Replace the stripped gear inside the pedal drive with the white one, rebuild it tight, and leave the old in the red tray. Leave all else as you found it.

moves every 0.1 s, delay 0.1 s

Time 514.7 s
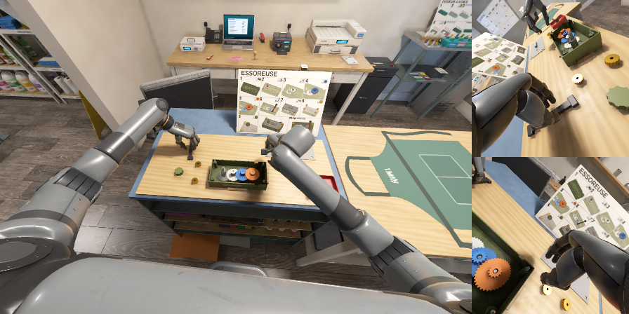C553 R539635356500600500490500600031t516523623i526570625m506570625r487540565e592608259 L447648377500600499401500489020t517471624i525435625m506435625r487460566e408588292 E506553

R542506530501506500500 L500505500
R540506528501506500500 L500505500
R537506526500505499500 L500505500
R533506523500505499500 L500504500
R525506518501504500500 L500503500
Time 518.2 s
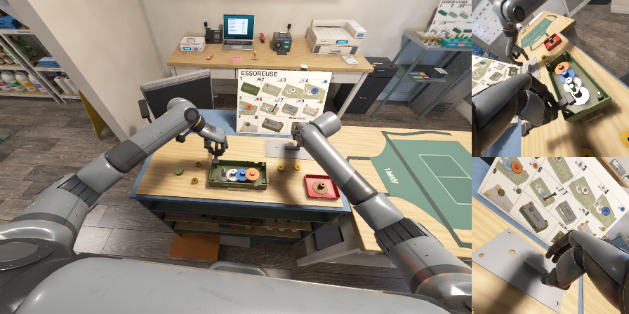C553 R570642378500600500506500600031t516523623i526570625m506570625r487540567e595602267 L483634357495600499400495497007t517465623i525441625m506441624r486458556e407591289 E506553

L548491474500504501500
L547492473500504502500
L545494475500503502500
L542496477500503501500
L537500479500503500500
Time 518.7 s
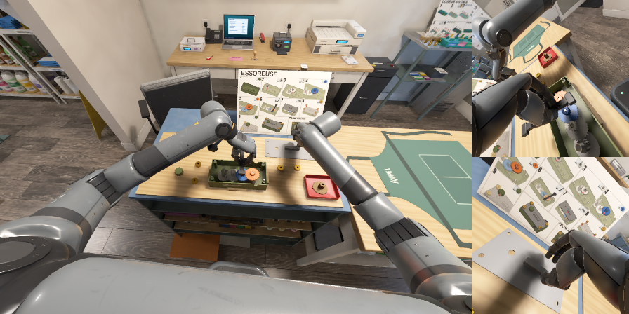C553 R570642378500600500506500600031t516523623i526570625m506570625r487540567e595602267 L509630343491600499400491503007t517465623i525441625m506441624r486457556e417594294 E506553

L531504483500502500500
L520512489501501500500
L510519493501501500500
L503521497
L501518500
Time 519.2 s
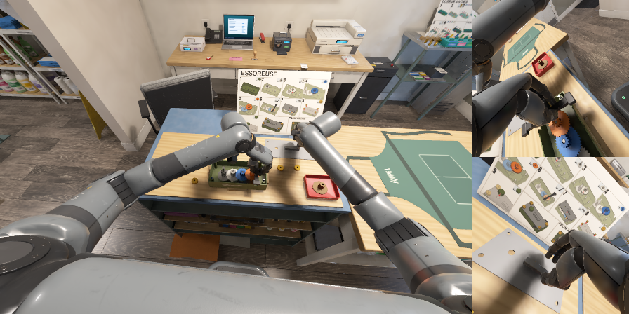C553 R570642378500600500506500600031t516523623i526570625m506570625r487540567e595602267 L521636336490600500401490506007t517465623i525441625m506441624r486457556e426597296 E506553

L500511500
L500503500500500500500
hold
hold
L500500500
L499502500
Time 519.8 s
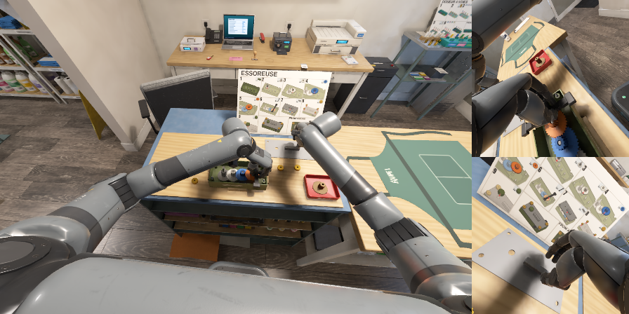C553 R570642378500600500506500600031t516523623i526570625m506570625r487540567e595602267 L521640336490600500401490506007t517465623i525441625m506441624r486457556e426598295 E506553

L499504500
L500504500
L500504499
L501503499
hold
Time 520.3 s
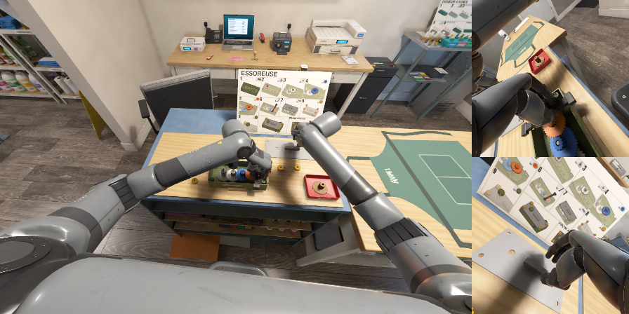C553 R570642378500600500506500600031t516523623i526570625m506570625r487540567e595602267 L521642336491600500401491506007t517465623i525441625m506441624r486457556e426599294 E506553

L501502500
L502502500
L502502500
L502501500
hold
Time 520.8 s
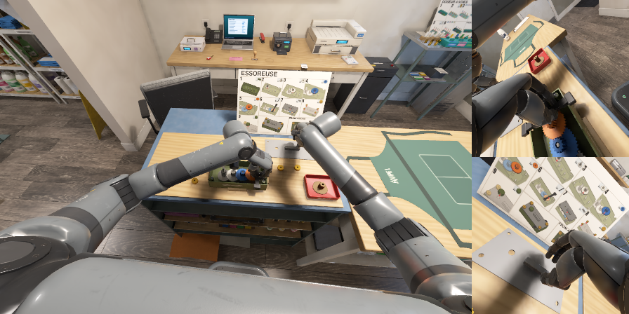C553 R570642378500600500506500600031t516523623i526570625m506570625r487540567e595602267 L522642336490600500401490506007t517465623i525441625m506441624r486457556e427599294 E506553

L501501499500500499500
L500503500500500496500
L498504500500500494500
L498505500500500495500
L498505500500500496500
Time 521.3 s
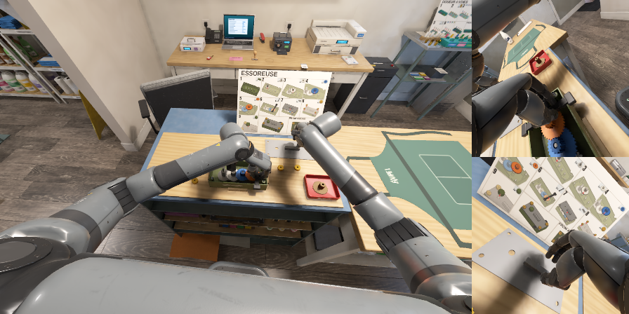C553 R570642378500600500506500600031t516523623i526570625m506570625r487540567e595602267 L522644336496600500400496506007t517465623i525441624m506441624r486457556e426600293 E506553

hold
L499502500
hold
hold
L500500500500500500500
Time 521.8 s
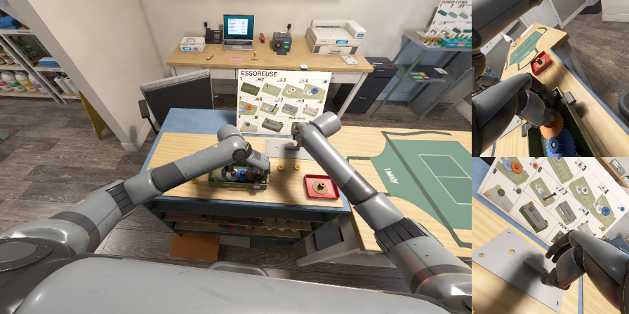C553 R570642378500600500506500600031t516523623i526570625m506570625r487540567e595602267 L521645336499600500400499506007t517465623i525441624m506441624r486457556e424601291 E506553

hold
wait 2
R499501500t500501500 L500501500t502486496i499508498m500506498
R499502501 L500502500499499500500t500496499i500502499m500502499
R499503501 Lt500501500i500499500m500499500
R499504501 L499500500500500500500t500501500i500498500m500499500
